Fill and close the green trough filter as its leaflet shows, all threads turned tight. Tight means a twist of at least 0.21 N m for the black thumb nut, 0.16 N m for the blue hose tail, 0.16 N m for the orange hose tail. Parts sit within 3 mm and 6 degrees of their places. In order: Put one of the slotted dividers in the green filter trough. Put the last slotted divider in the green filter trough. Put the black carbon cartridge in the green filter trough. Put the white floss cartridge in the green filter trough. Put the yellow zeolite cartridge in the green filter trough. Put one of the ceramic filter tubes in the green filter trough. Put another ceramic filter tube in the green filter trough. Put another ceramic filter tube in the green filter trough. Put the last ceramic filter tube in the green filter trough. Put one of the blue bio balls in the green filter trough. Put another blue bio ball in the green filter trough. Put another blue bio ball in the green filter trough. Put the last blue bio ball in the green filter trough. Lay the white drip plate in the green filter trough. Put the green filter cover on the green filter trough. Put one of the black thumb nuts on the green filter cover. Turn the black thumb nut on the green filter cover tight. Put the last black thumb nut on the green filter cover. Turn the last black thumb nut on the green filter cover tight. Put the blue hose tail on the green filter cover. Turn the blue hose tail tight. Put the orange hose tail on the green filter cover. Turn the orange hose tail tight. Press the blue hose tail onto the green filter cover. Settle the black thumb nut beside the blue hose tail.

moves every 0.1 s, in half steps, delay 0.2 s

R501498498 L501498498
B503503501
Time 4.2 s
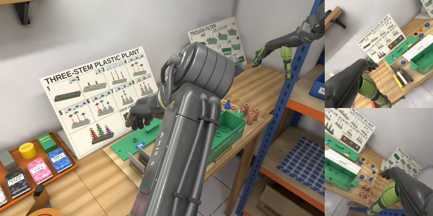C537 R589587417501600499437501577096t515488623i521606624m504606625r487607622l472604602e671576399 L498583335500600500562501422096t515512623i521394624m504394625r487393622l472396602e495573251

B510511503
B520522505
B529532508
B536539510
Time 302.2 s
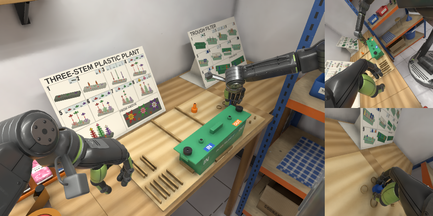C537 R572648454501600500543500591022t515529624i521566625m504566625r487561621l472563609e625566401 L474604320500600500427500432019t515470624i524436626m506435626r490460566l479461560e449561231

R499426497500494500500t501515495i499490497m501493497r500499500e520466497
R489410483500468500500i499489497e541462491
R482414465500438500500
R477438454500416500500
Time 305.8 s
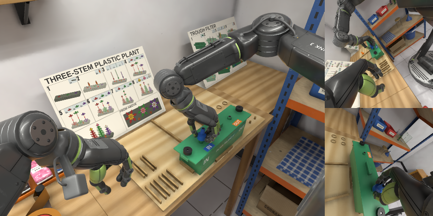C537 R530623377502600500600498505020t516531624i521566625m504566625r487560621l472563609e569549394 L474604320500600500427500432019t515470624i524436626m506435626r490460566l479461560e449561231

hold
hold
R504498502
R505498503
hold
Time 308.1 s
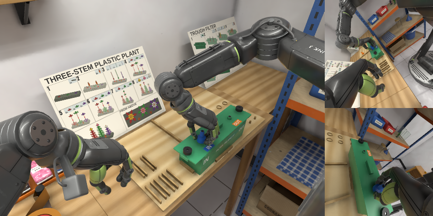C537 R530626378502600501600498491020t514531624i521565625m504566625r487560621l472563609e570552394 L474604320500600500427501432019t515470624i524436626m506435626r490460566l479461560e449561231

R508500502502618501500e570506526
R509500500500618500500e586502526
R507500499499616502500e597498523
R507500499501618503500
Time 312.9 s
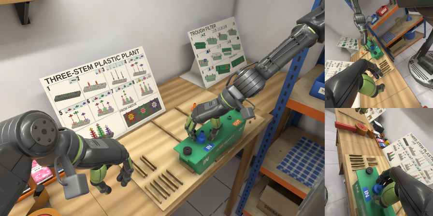C537 R531626377501600500400501504034t515522624i521571626m504572625r487571621l472573609e614535400 L474604320500600500427500432019t515470624i524436626m506435626r490460566l479461560e449561231

R502498501500464500500e496500500
R502498501500466500500e504510505
R503498499500466500500
R503498499500466500500e530558516
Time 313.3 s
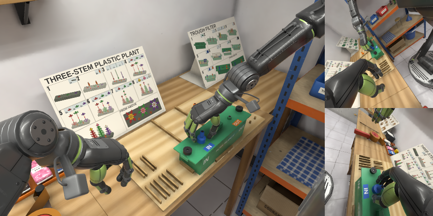C537 R531625377501600500402501478034t515522624i521571626m504572625r487571621l472573609e612531398 L474604320500600500427500432019t515470624i524436626m506435626r490460566l479461560e449561231

R504500497500466500500
R505500498500466500500e518562512
R503498499500464500500e510560510
R502498501500444500500e494568511
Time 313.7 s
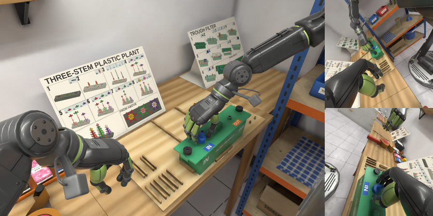C537 R531626377502600500411501455034t515522624i521571626m504572625r487571621l472573609e616541401 L474604320500600500427500432019t515470624i524436626m506435626r490460566l479461560e449561231

R502498501500422500500
R502498501499406502500
R500498500499394502500e416524505
R501498498500384500500
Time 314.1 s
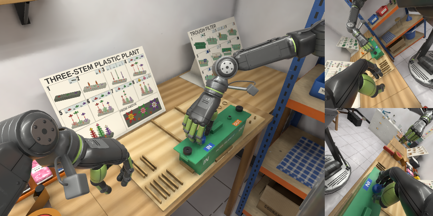C537 R531625377501600500441501419034t515522624i521571626m504572625r487571621l472573609e615554403 L474604320500600500427500432019t515470624i524436626m506435626r490460566l479461560e449560231

R501498498501382498500e391508491
R500500500501382498500e389500483
R500498500501382498500e392490476
R502498501503384499500e408484473
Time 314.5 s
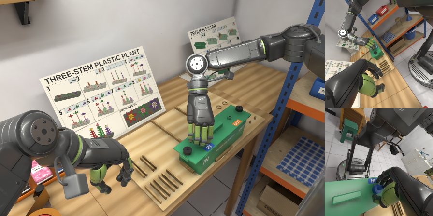C537 R531625378501600499521499402034t515522624i521571626m504572625r487571621l472573609e596558403 L474604320500600500427500432019t515470624i524436626m506435626r490460566l479461560e449560231

R502500501503384499500
R501504503503382499500e431488472
R499506502503382499500
R499502502502404501500e468480483
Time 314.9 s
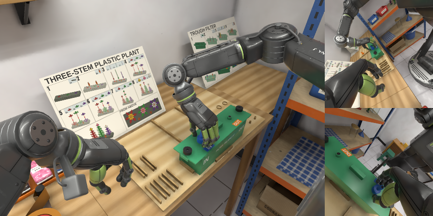C537 R530626377501600499588499452034t515522624i521571626m504572625r487571621l472573609e578556398 L474604320500600500427500432019t515470624i524436626m506435626r490460566l479461560e449561231

R502500501502450501500
hold
hold
hold
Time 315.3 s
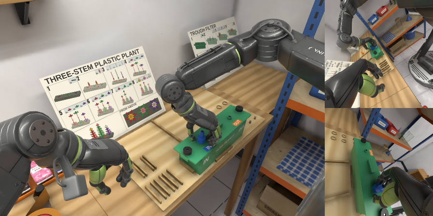C537 R530627378501600500600499506034t515522624i521571626m504572625r487571621l472573609e570553395 L474604320500600500427501432019t515470624i524436626m506435626r490460566l479461560e449561231

R504498502t500510500i500489500m500489500r500490500l500495500
Rt500503500i500498500m500499500r500494500
R504498500500502500500t501509499i499495499m500497499r500494500l500493500
Rt500501500i499497500m500499500r500494500l500493500
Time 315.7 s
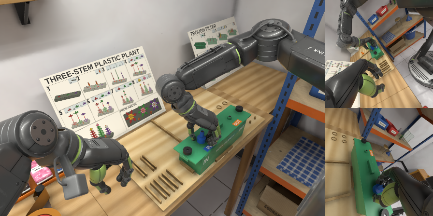C537 R530627378501600500600499505025t515527624i521566626m504567626r487566621l472571609e570553394 L474604320500600500427501432019t515470624i524436626m506435626r490460566l479461560e449561231

R504498500500502500500t501507498i500493499m500495499l501493500
R504498500500510500500t501513497i500491498m501494499
R504498500500550500500t502518495i500490497m501495498
R504498500500592500500t502517495l500499500e525516513
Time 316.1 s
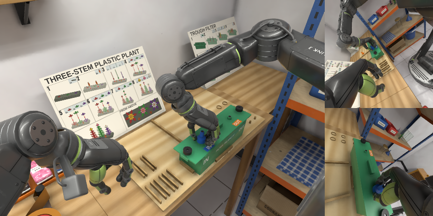C537 R530626378501600500600499503022t515527624i521564626m504565625r487559621l472562609e571553395 L474604320500600500427501432019t515470624i524436626m506435626r490460566l479461560e449561231

R506498501500612500500t502517495i499490497m500495499r500499500l500499500
R507498499502616501500e556510523
R505498498502616501500t503516495
R505498498501616503500m500494498e584506525
